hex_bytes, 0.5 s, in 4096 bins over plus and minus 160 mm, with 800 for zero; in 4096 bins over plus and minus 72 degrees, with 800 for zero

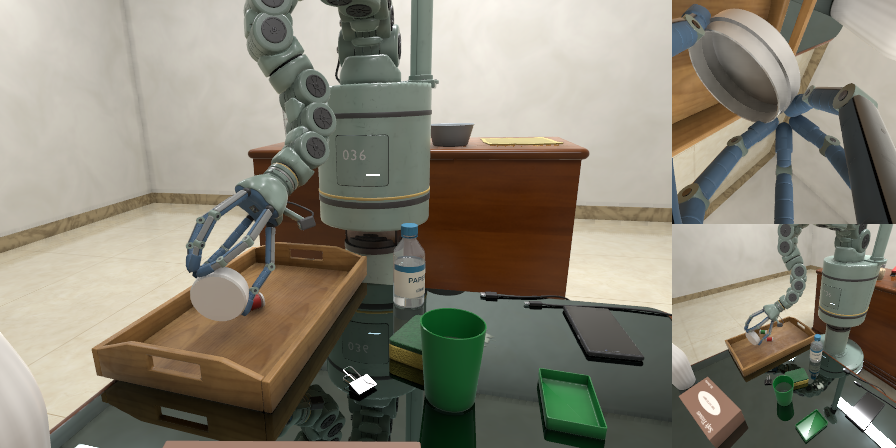R -214 235 613, -53 51 -67, -62 -78 -11, 66, tips 0 -96 190, 9 -3 192, 6 9 192, -6 9 192, -11 -3 191. Camera 365, -1 27 96, 100 3 0

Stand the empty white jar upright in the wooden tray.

9317898D092D740421B79800800800800800800800800800800800800800800800
